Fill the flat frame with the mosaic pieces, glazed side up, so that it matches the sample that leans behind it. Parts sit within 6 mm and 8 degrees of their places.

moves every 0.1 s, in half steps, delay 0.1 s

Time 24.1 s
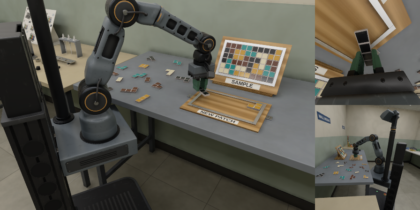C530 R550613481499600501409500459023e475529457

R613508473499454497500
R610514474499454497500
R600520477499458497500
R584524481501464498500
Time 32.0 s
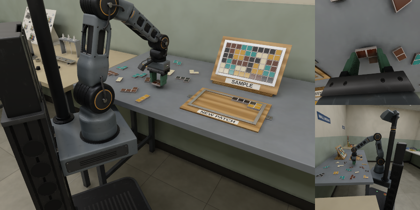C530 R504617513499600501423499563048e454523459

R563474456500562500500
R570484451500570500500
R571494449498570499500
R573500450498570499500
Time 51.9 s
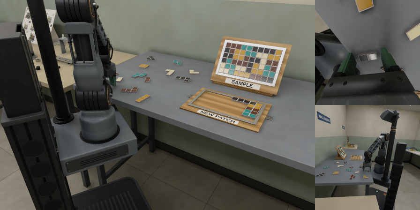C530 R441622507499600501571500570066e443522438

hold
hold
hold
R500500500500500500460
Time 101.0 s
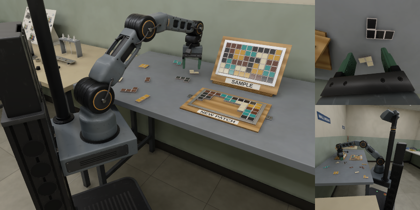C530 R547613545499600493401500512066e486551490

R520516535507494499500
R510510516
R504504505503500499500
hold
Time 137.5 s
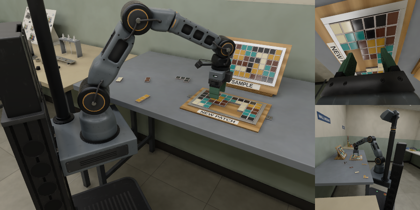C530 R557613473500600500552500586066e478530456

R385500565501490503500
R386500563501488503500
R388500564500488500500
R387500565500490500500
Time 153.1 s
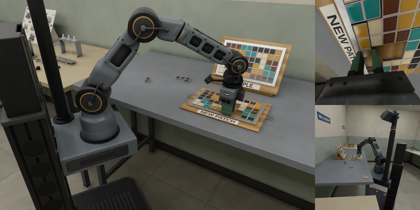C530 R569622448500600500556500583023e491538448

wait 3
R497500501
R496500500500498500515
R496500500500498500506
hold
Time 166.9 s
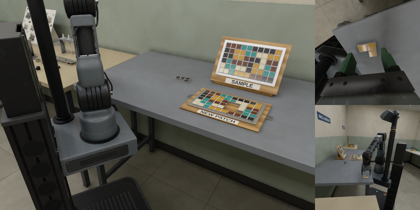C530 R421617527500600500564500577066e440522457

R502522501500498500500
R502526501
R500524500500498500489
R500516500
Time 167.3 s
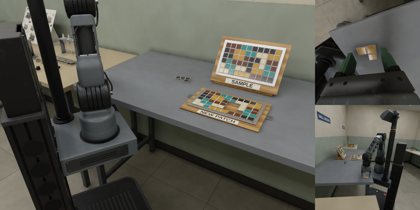C530 R421621528500600500563500577066e439523460

R500510500
hold
hold
R500500500500500500460
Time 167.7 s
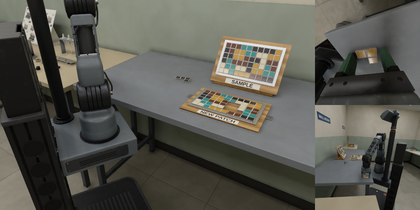C530 R421623528500600500563500578055e439523461

R500500500500500500460
R500500500500500500460
R500500500500500500490
R500500500500500500490
R500500500500500500490
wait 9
R500486500
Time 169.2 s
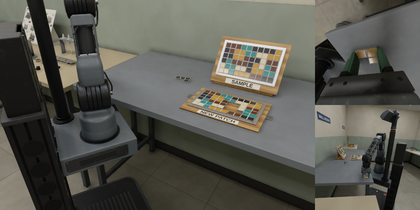C530 R421623528500600500563500578048e439523461

R504472497
R516464490500494500500
R536464483500488500500
R571468467500478500500
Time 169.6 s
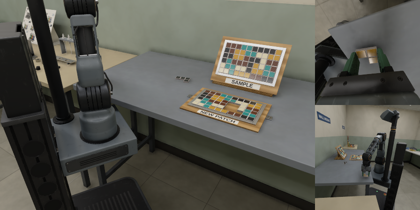C530 R423617526500600500560500580048e441522455

R604476451500470500500
R617488444501466498500
R617496444499464497500
R619500444499464497500
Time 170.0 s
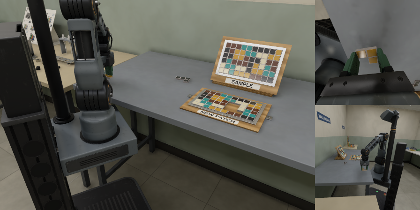C530 R445613516499600501541500591048e442522440

R619500444499464497500
R617500444499464497500
R617502444499464497500
R619502444499464497500
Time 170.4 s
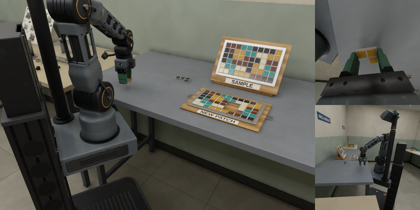C530 R471613503499600501515500599048e437522437

R619500444499464497500
R619500444497466496500
R619500444497466496500
R619500444498464499500
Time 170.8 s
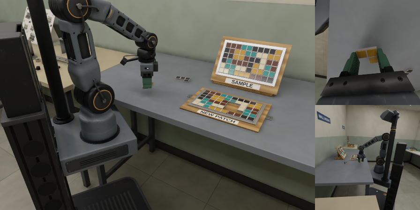C530 R496613491499600500489500599048e440522445

R620500443498464499500
R617500444499464497500
R619500444499464497500
R619500444499466497500
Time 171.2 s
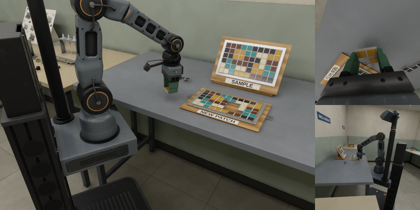C530 R522613478499600500462499592048e455523451

R619500444499466497500
R621500445499464497500
R622502444498464499500
R619508444498464499500
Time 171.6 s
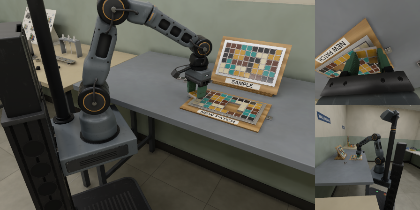C530 R548613466499600500439499579048e474528452

R619516444499464497500
R607522450499468497500
R592524458499474497500
R564522472498482499500
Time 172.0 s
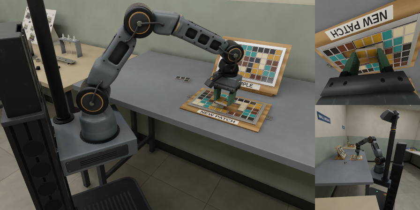C530 R571616454499600500421500562048e493540450

R541516483500488500500
R520510492501494498500
hold
hold
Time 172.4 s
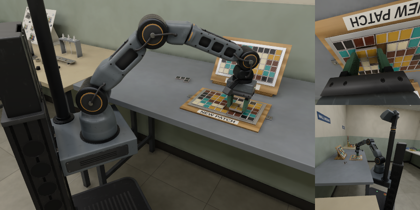C530 R579619451500600500417500555048e498544449

hold
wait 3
R499502502
R499504502
R499506502
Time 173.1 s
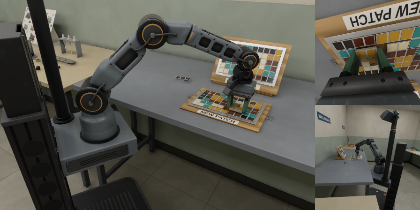C530 R579619451500600500417500555048e498544449

R500508500
R500508500
R500506500
hold
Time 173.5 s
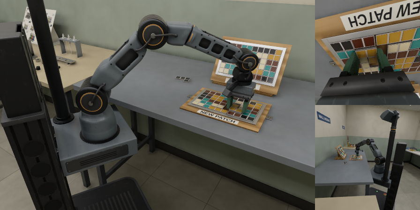C530 R579621451500600500417500555048e498544449

hold
hold
R501500498
R502500496500500500514
R501500498500500500506
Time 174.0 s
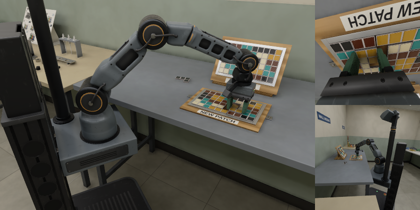C530 R579621451500600500417500555048e498544449

R500500500
hold
hold
hold
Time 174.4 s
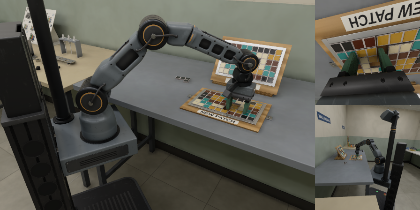C530 R579621451500600500417500555054e498544449

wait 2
R500486500
R499472502500500500512
R492464516500508500500
R481466537500518500500
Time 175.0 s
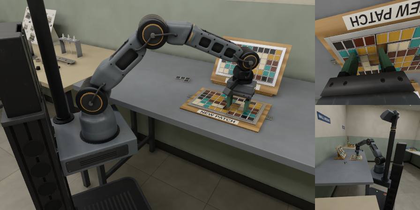C530 R579617451500600500417500556054e496543449

R461476570500534500500
R447490599500548500500
R442498612499554502500
R441500614501556503500
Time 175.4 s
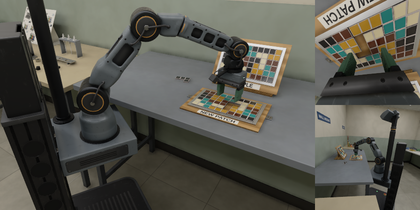C530 R571613466500600500433501574066e490538454

R439500613502556501500
R439500613500556500500
R441500614500556500500
R441500614502556501500
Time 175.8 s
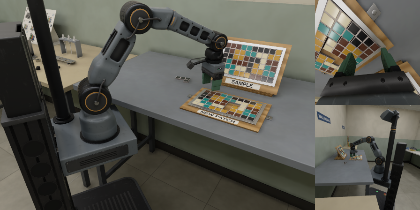C530 R557613494500600499475501597066e482534465

R441500614502556501500
R441502614502554501500
R448510601502550501500
R456516585502542501500
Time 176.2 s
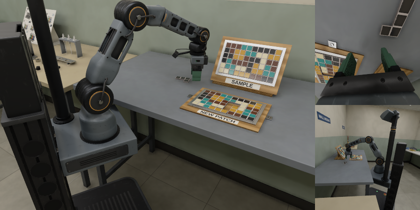C530 R544613519500600499516501599066e478535474

R469518560502530501500
R481514537500518500500
R492508516500508500500
hold
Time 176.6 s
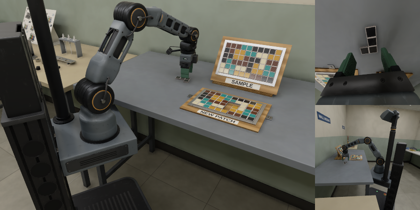C530 R538617530500600499535501593066e478537478

hold
hold
R502512501
R503522499
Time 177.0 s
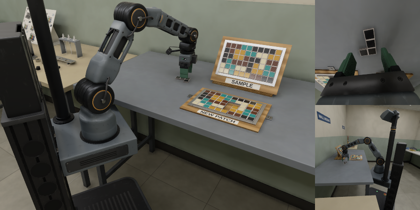C530 R538617531500600500536500593066e478537478

R501528498
R500524500500500500489
R500518500
R500510500
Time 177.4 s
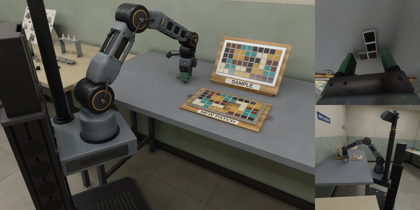C530 R538623531500600500536501593066e479539479

hold
hold
R500500500500500500460
R500500500500500500460
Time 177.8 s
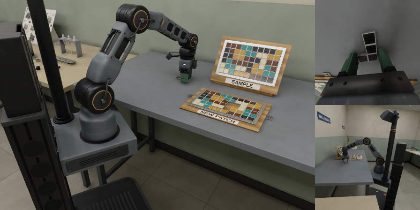C530 R538624530500600499536501593051e479539480

R500500500500500500460
R500500500500500500490
R500500500500500500490
R500500500500500500490
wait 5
R500486500
R501472498
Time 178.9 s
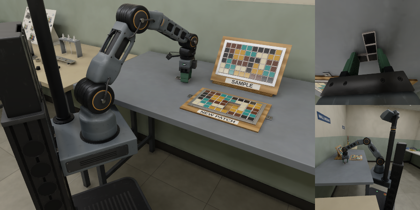C530 R538623530500600499536501593048e479538479

R507464486500492500500
R519464467500482500500
R537466438500466500500
R551472414500452500500
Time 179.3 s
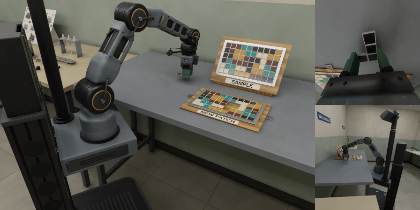C530 R541616525500600500526500597048e479536475

R559484404500446500500
R560496402500446500500
R560500402498444499500
R558500402498444499500
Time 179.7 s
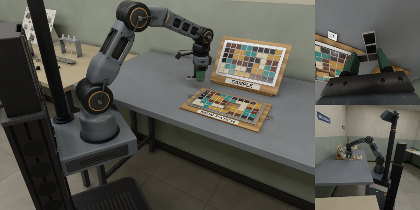C530 R554613504500600500486500599048e483535467

R558502402498444499500
R560502402498444499500
R560506402500444500500
R559514404500446500500
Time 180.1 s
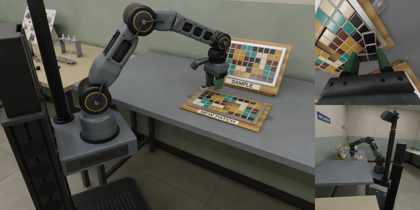C530 R566613483500600500446500584048e489538459

R554520413498450499500
R544522428498458499500
R532520447498470499500
R519514467501482498500
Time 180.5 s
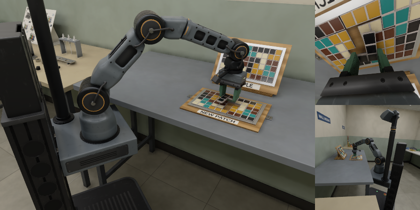C530 R577617464499600500420500560048e497543454

R508506488501490498500
hold
R500500500
hold
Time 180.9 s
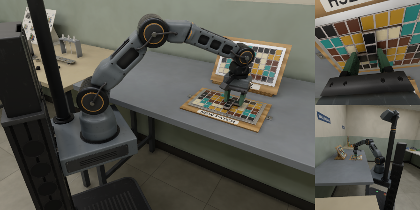C530 R579619462500600500417500555048e497544453

R500500500
R500502500
R500504500
R500508500
